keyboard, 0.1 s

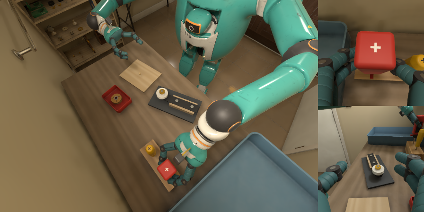R -149 441 512, 77 18 -61, -62 0 -78, 79, tips 0 -49 145, 12 47 147, -12 48 147. L -6 472 21, -54 71 -44, -62 2 78, 36, tips 0 30 145, 12 -23 146, -12 -22 147. Base. Camera 675, -6 89 45, 100 7 0

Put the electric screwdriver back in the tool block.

R> x1 L> f8 x15
